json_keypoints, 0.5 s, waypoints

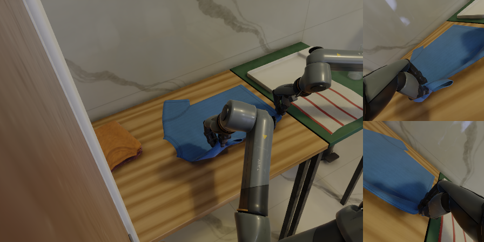R 602 -64 50, 0 0 -100, 100 1 0, 0, tips 14 39 124, 23 46 124, 6 52 125, -13 48 121. L 567 226 87, 0 -1 -100, -100 0 0, 0, tips 16 -37 124, 24 -50 125, 6 -51 125, -13 -47 121. Base. Camera 21 593 766, 69 -30 -66, -47 -88 -10
{"right": {"points": [602.0, -63.9, 170.3, 592.5, -63.6, 50.3, 612.5, -63.4, 50.4], "thumb": [14.3, 39.0, 124.2], "index": [23.4, 46.3, 123.5], "middle": [5.6, 52.1, 124.9], "ring": [-12.6, 47.7, 120.8]}, "left": {"points": [566.7, 227.7, 206.5, 557.2, 226.2, 86.5, 577.2, 226.2, 86.6], "thumb": [15.9, -36.9, 124.0], "index": [23.8, -50.3, 124.9], "middle": [5.6, -50.9, 124.5], "ring": [-12.6, -47.5, 120.8]}, "base": [0.0, 0.0, 0.000]}

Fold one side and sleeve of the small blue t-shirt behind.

{"right": {"thumb": [21.7, 74.4, 106.7], "index": [21.8, 29.0, 114.1], "middle": [5.6, 40.7, 119.0], "ring": [-12.4, 47.7, 120.6]}, "left": {"points": [591.6, 228.2, 220.4, 582.1, 226.6, 100.4, 602.1, 226.7, 100.5], "thumb": [21.3, -71.5, 107.3], "index": [21.7, -30.3, 114.9], "middle": [5.6, -40.8, 119.3], "ring": [-12.1, -47.2, 120.5]}}
